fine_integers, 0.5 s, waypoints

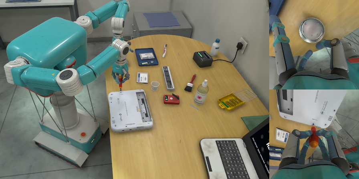R 476 16 877, -3 1 -100, -99 -12 3, 17, tips 0 -15 121, 14 0 122, 0 15 122, -16 0 122. L 312 288 837, 0 0 -100, 58 -82 0, 17, tips 0 15 111, 93 0 111, 0 -15 112, -96 0 108. Base. Camera 921 -764 1674, -30 65 -69, 90 44 3
47638,1582,87719,23361,-20800,-468,1653,0,-1538,12142,1390,0,12201,0,1456,12211,-1626,0,12205,31217,28827,83728,-29938,-9479,48,1677,0,1502,11127,9326,0,11117,0,-1516,11156,-9640,0,10828,0,0,0

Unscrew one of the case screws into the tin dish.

47905,1490,87319,28748,-12251,-371,251,0,1441,9760,-2509,700,8602,450,-2508,8455,2272,800,8807,31241,28835,83730,-29937,-9479,42,1712,0,1500,11127,9645,0,10808,0,-1528,11135,-9574,0,10896,0,-1,0
